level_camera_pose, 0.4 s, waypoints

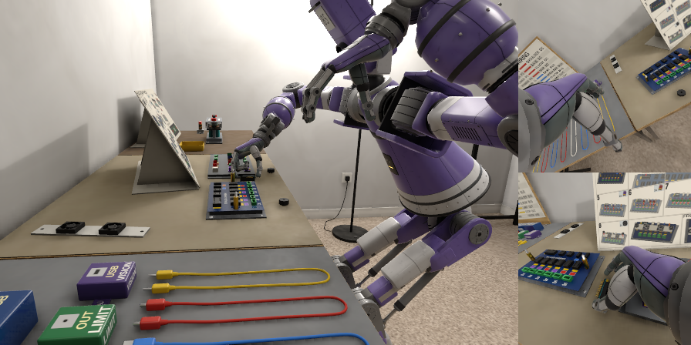R -36 291 1052, 9 75 -65, -99 0 -14, 38, tips 15 10 124, 15 83 126, 6 43 74, -10 40 66. L 146 58 619, 0 100 0, 99 0 12, 96, tips 15 12 123, 21 -106 124, 4 -106 125, -13 -107 122. Base. Camera 317, 0 26 96, 100 -1 0
R491573513509575435401500486038t500500500i500500500m500500500r500500500 L537514405500600500599500512096t500500500i500500500m500500500r500500500 B500500500

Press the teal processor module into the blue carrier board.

R491576513509575435401500486039t500501500
